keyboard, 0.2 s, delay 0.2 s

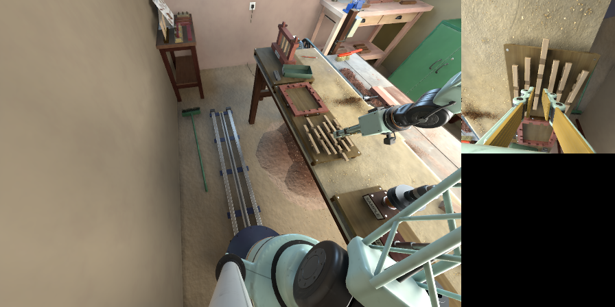R 560 619 485, -7 90 43, -99 0 -16, 24. Base. Camera 688, 0 86 51, 100 0 0

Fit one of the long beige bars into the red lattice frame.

> f11 w1
